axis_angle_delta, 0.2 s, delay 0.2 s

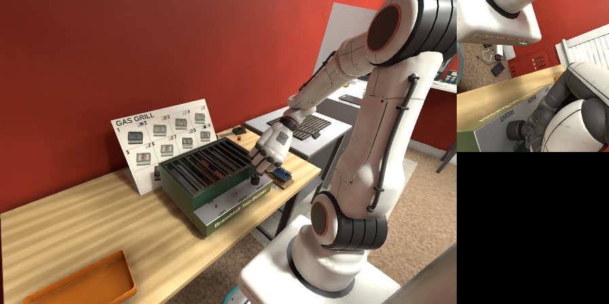R 373 -100 911, 37 23 -90, -49 87 3, 0, tips 30 62 114, 25 66 176, 9 62 106, -14 57 94, -31 56 85. Base. Camera 37 399 1401, 58 -58 -57, -67 -74 7

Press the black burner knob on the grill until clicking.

position: 0.0 0.1 2.2; rotation: -0.89 -0.13 0.44 0.1; thumb: 0.1 0.1 0.0; index: 0.0 0.2 0.0; middle: 0.0 0.0 0.0; ring: 0.0 0.0 0.0; little: 0.0 0.0 0.1
base: 0.0 0.0 0.0
